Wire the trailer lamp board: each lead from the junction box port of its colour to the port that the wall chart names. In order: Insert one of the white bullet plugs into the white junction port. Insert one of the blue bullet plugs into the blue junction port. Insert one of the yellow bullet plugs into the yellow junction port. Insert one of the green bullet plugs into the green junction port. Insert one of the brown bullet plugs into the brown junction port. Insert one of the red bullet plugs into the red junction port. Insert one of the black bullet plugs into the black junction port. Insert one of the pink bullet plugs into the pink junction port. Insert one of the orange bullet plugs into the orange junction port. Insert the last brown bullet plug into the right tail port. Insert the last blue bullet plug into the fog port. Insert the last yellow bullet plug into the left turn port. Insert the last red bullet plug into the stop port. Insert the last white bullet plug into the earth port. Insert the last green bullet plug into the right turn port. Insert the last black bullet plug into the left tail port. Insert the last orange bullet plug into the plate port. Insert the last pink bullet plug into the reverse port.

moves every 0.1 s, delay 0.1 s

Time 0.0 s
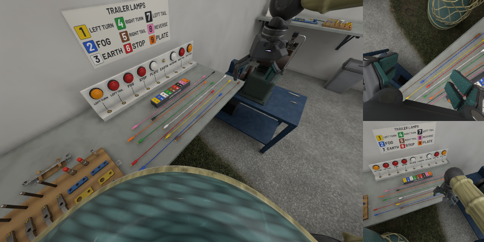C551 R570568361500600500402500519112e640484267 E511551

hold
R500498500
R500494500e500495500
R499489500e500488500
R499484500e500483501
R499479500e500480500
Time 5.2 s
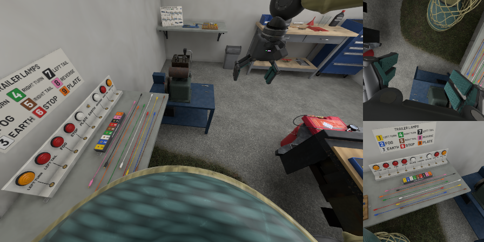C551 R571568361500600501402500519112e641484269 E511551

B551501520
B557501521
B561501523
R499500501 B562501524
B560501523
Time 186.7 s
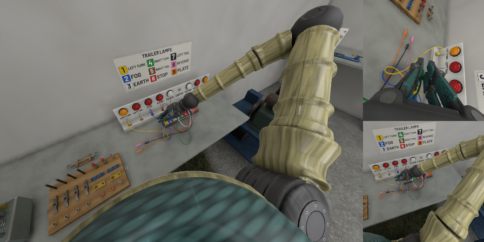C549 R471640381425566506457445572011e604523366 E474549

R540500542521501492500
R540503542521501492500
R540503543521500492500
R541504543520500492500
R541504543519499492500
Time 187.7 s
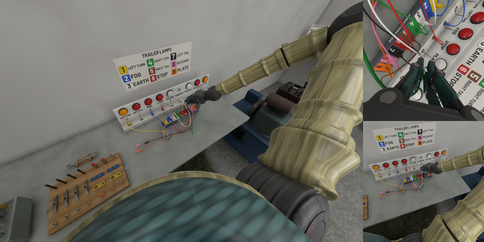C549 R516641427442563553437425520011e621520353 E474549

R539502544511497485500
R536500543508496482500
R534500542505496479500
R532499541502495476500
R530498540500494474500
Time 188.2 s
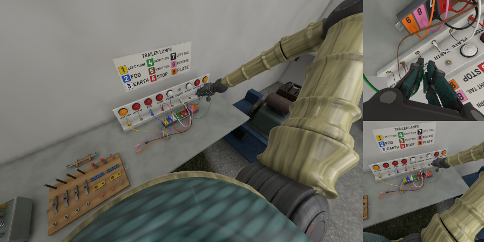C549 R537642451457567560417444503011e612514355 E474549

R531498542499494475500
R533498544499493478500
R535501546497491482500
R534506546496489485500
R527513545494486486500
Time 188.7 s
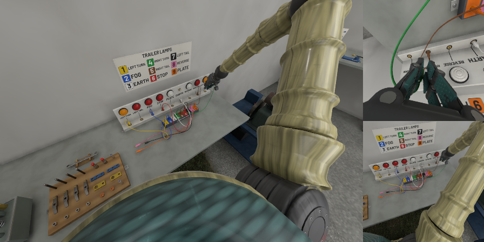C549 R556641475479582554402482490011e590508364 E474549

R517520542491483487500
R509526536490484489500
R504530528491486492500e485551526
R500529519494489494500e478539521
R497524512497493496500e481529515
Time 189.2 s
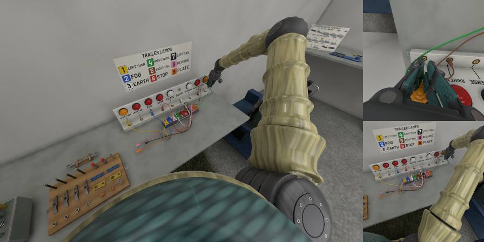C549 R564651494485592535406498466011e589535377 E474549

R496516506499497498500e489518508
R497509502e494509504
hold
R500501499
hold
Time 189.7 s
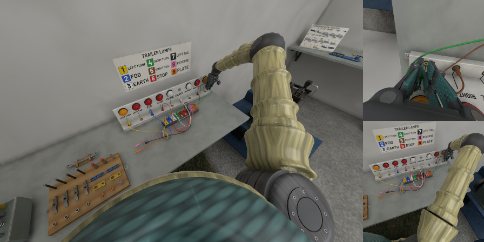C549 R564662500487595529409500458011e583544381 E474549

hold
hold
hold
hold
hold
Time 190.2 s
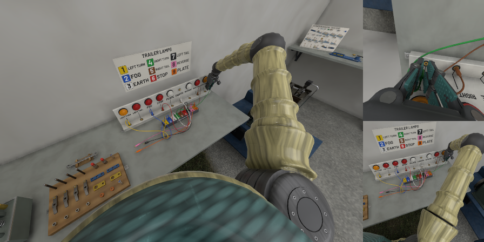C549 R564662500487595530409500458011e583544381 E474549

hold
hold
hold
R495505498
R492510496
R494511497
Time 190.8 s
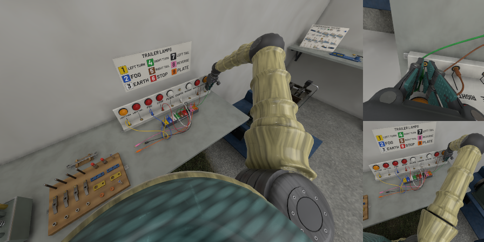C549 R562663499487595529409500458011e583545382 E474549

R498508499
R500507499
R500507499
R499507499
R500509498
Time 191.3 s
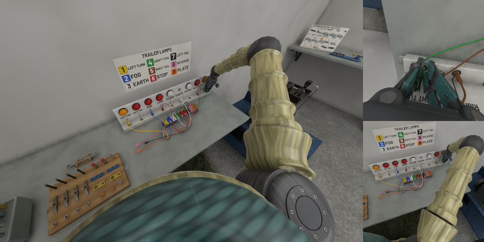C549 R562668499486595530409500458011e582547383 E474549

R500510498
R500512498
R500511499
R500511499
hold
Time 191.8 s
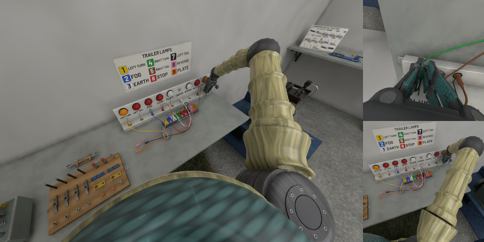C549 R562670500486594531409501458011e582549384 E474549

hold
hold
R501506499
R501501499498499499511
R500500499
hold
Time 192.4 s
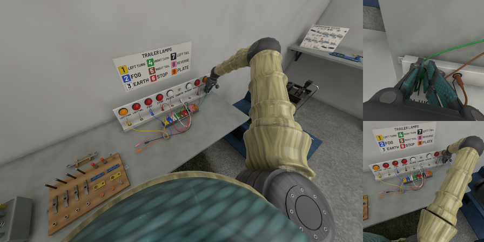C549 R562670499486594531410501457016e582548382 E474549

R499498499499500500500
R499497498
R501494498
R502489496
R503479492500501501500
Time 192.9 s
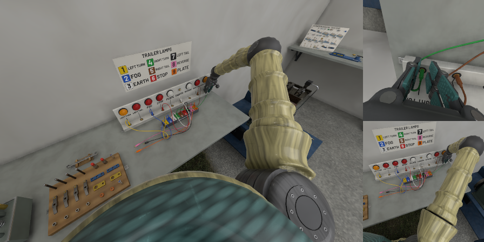C549 R562669498486595530410500457022e582548382 E474549

R504468488500503503500
R503458482499505507500
R500453477498507512500
R495454472497510516500
R489460468496511517500
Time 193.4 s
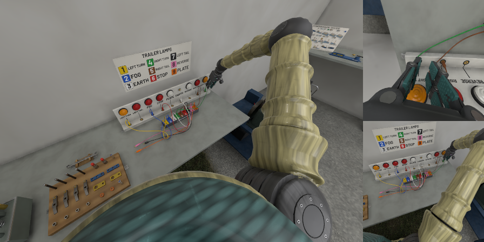C549 R563649489476592530407487466022e593532374 E474549

R480470465493510518500
R472481462491509518500e532493479
R465492459489508517500e527499484
R460499458488507517500e522504488
R459501458487507517500e521510491
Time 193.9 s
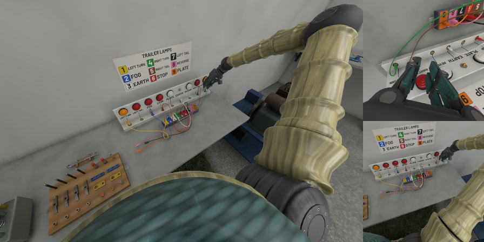C549 R552638471455585525411457485022e611524362 E474549

R459502457486507517500
R459502457486507519500
R459503457485507520500
R460504457484507519500
R459504458483507518500
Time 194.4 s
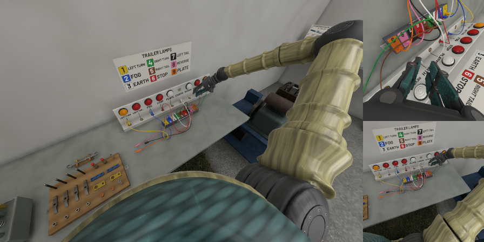C549 R527640446429569512433428514022e622531357 E474549

R458504458482505516500
R458503457482504514500
R458503457482503512500
R457503458482502510500
R456502459482501507500
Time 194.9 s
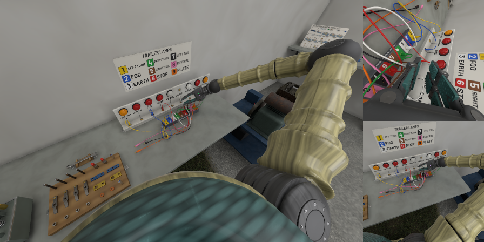C549 R504642423414550499455423545022e627543358 E474549

R456502458483500505500
R456502458483499504500
R456504458482499503540
R457507458482499501500
R458510458482498500500
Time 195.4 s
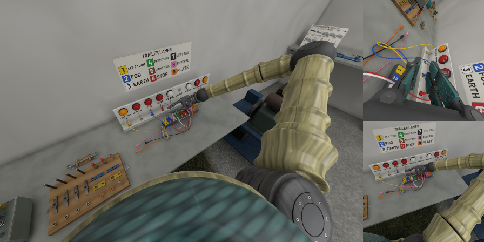C549 R481644401410541484460438568027e618546366 E474549

R459514458482498499500
R460517457481498498500
R461520457481499497500
R462521458482499496500
R465523461482500495500
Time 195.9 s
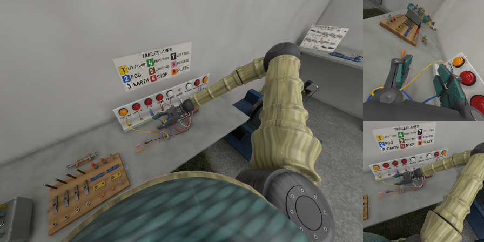C549 R461651381412536470457463582062e599551377 E474549

R468526467482501495500
R475528476484502495500
R482527484487503495500
R489520492491503496500
R494513496495502498500
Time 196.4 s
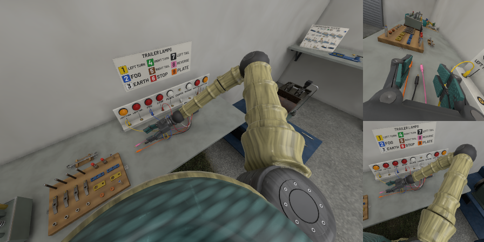C549 R445666365414534461457496590062e580561385 E474549

R498506498498501499500
R499502499
hold
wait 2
R499503500500500500460
R497508500500499500460
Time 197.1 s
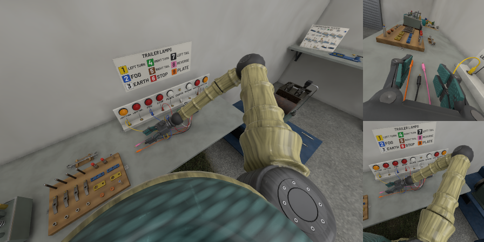C549 R444668365414534461458499591062e577564386 E474549

R495514499500497500460
R495518498500496500468
R496517499
R498513499500499499500
R500509499
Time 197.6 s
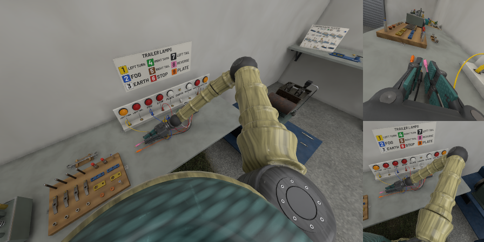C549 R442675364416533457454499589017e571568388 E474549

R500505500500500500500
hold
R499501500
hold
hold
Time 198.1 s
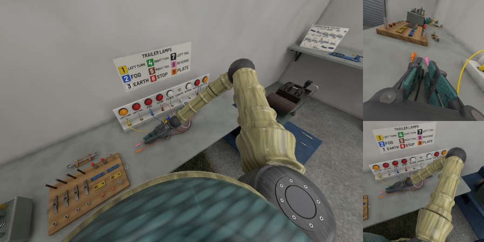C549 R442678364416534457454499589016e570570388 E474549

hold
R500501500500500500484
hold
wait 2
R500499500
R501495500
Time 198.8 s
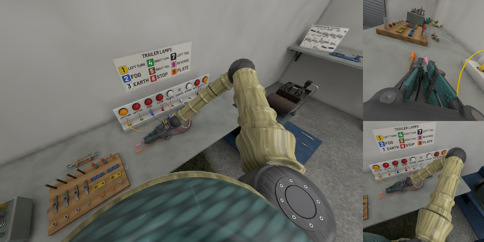C549 R442678365416534457454499589011e570570388 E474549

R501486502502499500500
R502477505505497500500
R500470508510495499500
R497464511516492499500
R494462512521489498500
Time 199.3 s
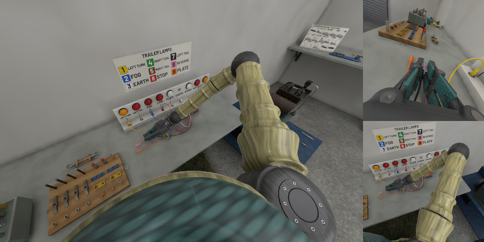C549 R443669367418537457451492587011e571560387 E474549

R492461513524488498500
R491462513525487497500
R492463513526487497500
R492466514526487496500
R492471516526487495500
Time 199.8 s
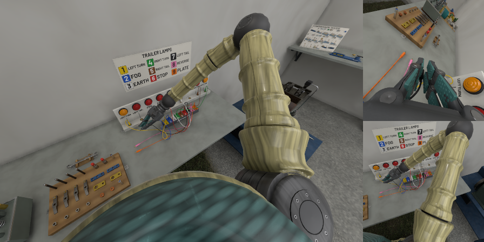C549 R440650373428557460435464566011e561528381 E474549

R492478519525487493500
R492487522525488492500
R493494526525488491500
R494500529525488490500
R494503529524487489500
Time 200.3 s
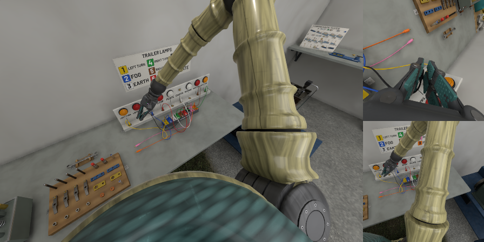C549 R436638386446581480417450522011e540501367 E474549

R493505529524487489500
R492509526523486489500
R491513522521484488500
R491520518520483487500
R489525515519482487500
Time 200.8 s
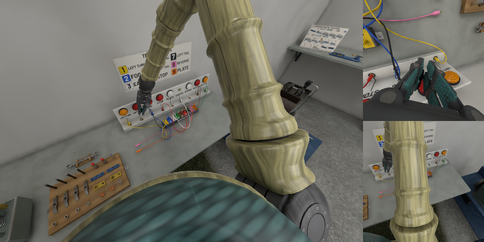C549 R432641401466594506408467480011e509492353 E474549

R489528511517483488500
R490529509514484489500
R492529507511487492500
R494526506507492495500
R497522503504496497500
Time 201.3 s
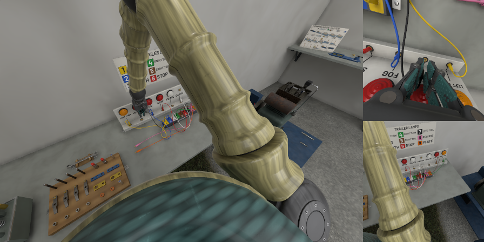C549 R427655408481595525415497447011e479500343 E474549

R498514501
R499508500
hold
hold
hold
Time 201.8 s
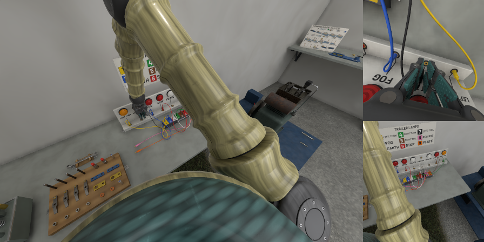C549 R426662409482594528417501444011e473505343 E474549

hold
hold
R497505497
R494511495
R495512496
R498510499
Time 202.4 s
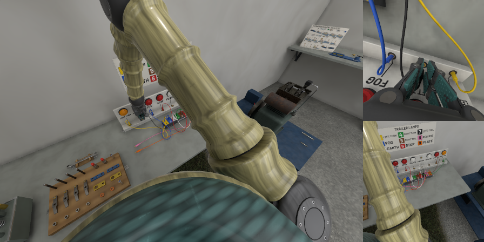C549 R425665408482594528417501444011e472507342 E474549

R500508500
R501507500
R501507499
R501510498499500500500
R501512499
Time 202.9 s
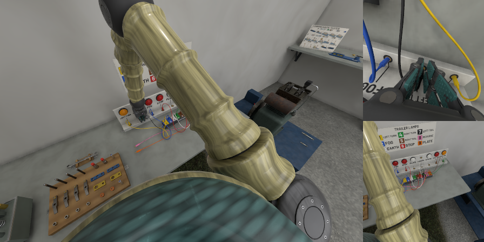C549 R424668408482594528417501444011e470510344 E474549

R501513498
R500513498
R500511499
hold
hold
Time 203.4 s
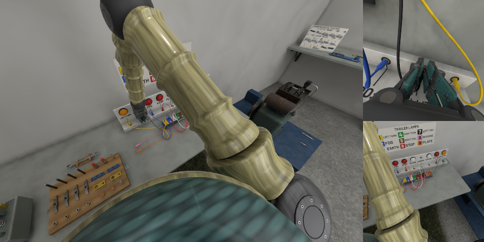C549 R424670408481594529417500444011e469512345 E474549

hold
R500505499
R500501499498500498511
R500500499
hold
R500498500
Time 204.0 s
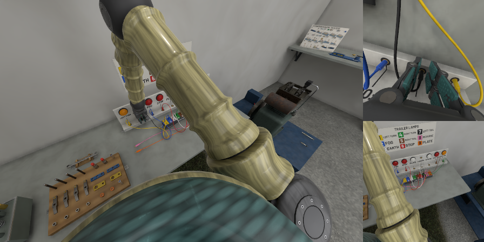C549 R425670407482594528417501444022e469512344 E474549

R501498500
R501495499
R502490497
R504481494499501501500
R506473491498503502500
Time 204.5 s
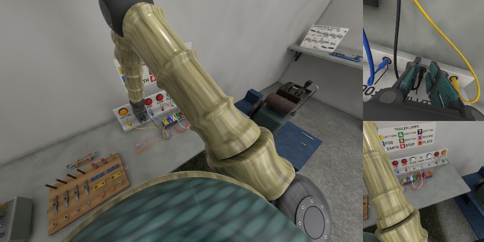C549 R425669407482594528417501444022e470510343 E474549

R508465490496506505500
R508461488492510507500
R508459489489514510500
R507461489486516512540
R507468486484516513500
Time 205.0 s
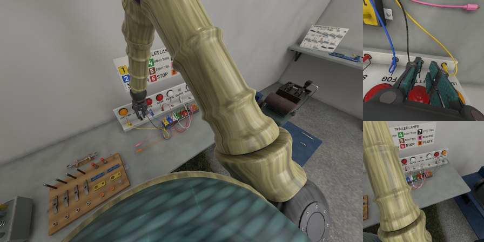C549 R429649401475595521410486458022e488494344 E474549

R507477483483515513500
R506489478481515512500
R504499474478514510500
R503506472477512509500
R503510471477512509500
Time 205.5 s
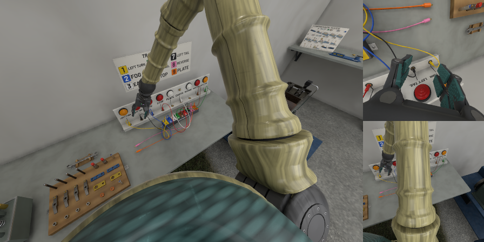C549 R432640390457591499410458494062e519491357 E474549

R504513470477512508500
R504513469476511508500
R504514469476511507500
R504514470476511506500
R503514469475510506500e540553526
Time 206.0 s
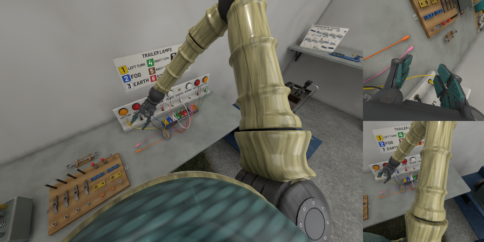C549 R434646374442577474420451534062e542510373 E474549

R504515468474510505500e538556523
R504517469475510504500
R502518470475510504500
R500520473475510503500
R499524479475510502500
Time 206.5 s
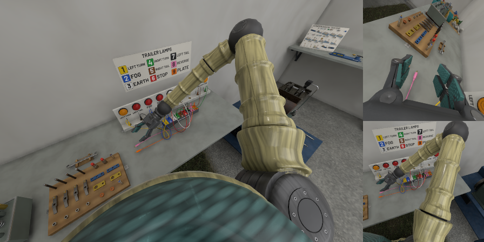C549 R435653358430557457432466565062e560538384 E474549

R497526486477509501500
R496525492481508500500
R496519496487507500500
R498512497492505501500
R500506499496502500500
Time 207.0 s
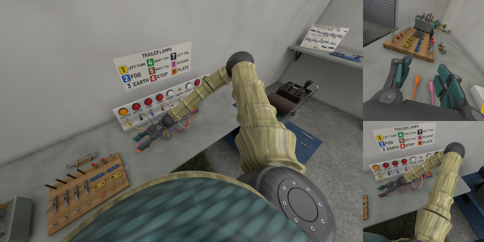C549 R434666350421537450445495583062e566564388 E474549

hold
R499500499500500500500
hold
hold
hold
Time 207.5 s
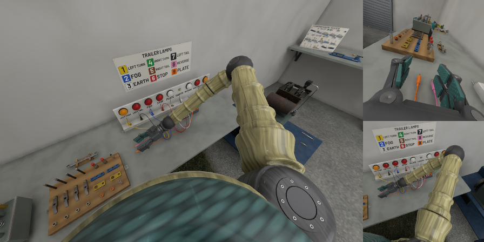C549 R434668350420534451448500585062e567567389 E474549

R498504499500500500460
R497508498500500500460
R496514497500499500460
R495517497500499500475
R496517497
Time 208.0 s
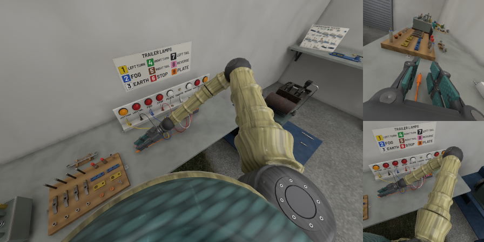C549 R433671349420534450447500585020e565570389 E474549

R498514498
R499509499
R499506499
hold
hold
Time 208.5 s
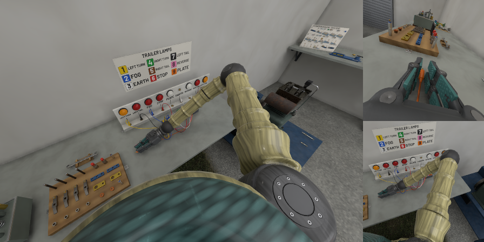C549 R431678348420534450447500585017e562576389 E474549

hold
hold
hold
R500501500500500500483
hold
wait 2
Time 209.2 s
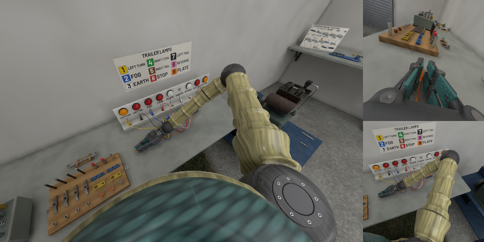C549 R431678348420533450447499585011e563576389 E474549

R500498500
R501494501
R504486504502500500500
R507477509506499501500
R512469517510497502500
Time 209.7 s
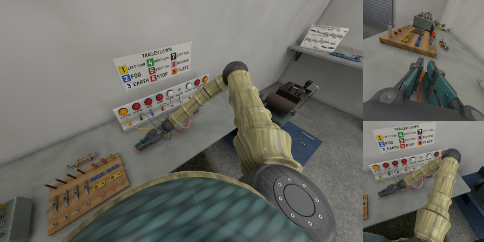C549 R433674350420534451447497585011e564573389 E474549

R516463526516496502500
R518459531521495503500
R520458535524494504500
R521459538526493503500
R521461539527493501500
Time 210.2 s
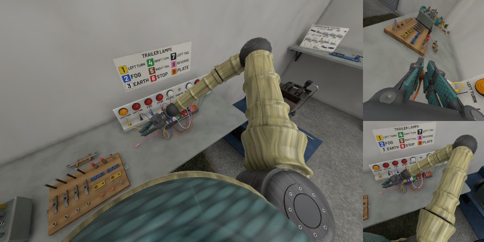C549 R442653366421546459441465573011e575549385 E474549

R523466541527493500500
R525475542527493498500
R528485543526493494500
R529493545526493491500
R529497545525492489500
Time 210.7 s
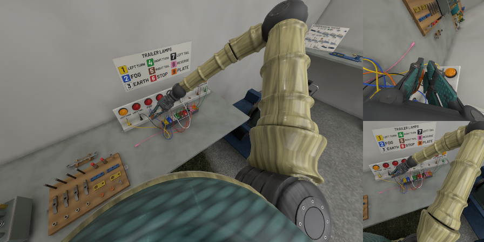C549 R455639386427563474433440544011e581522374 E474549

R529499544524491488500
R530500546524490487500
R530501546524490486500
R530501546522489485500
R530501547521489484500
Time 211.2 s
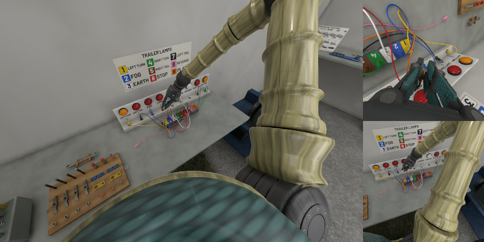C549 R473639413447585499415447500011e570503366 E474549

R529503547520488484500
R526507545519487484500
R520513542517486484500
R511521538515485485500
R503530531513484486500
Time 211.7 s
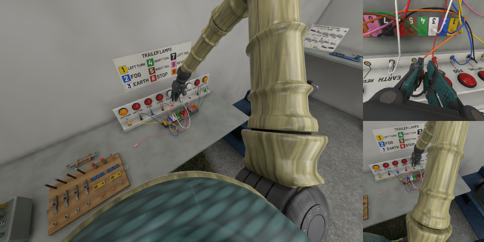C549 R487642437471594519409479465011e551496364 E474549

R496535524510485488500
R494534518507489491500
R495529512505493494500
R497521506503496497500
R498512502
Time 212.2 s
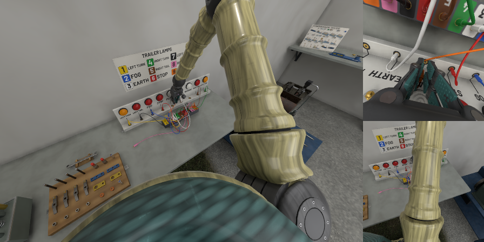C549 R486659447482595527417500445011e531507370 E474549

R500507500
hold
hold
hold
hold
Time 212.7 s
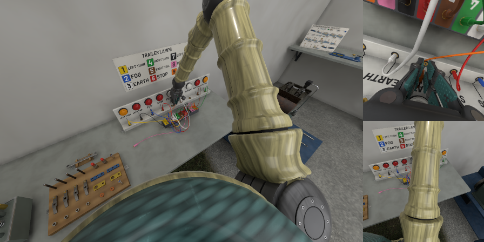C549 R486662448482594528417501444011e529510372 E474549

hold
R491504492
R484508485
R487509487
R495507495
R504505504
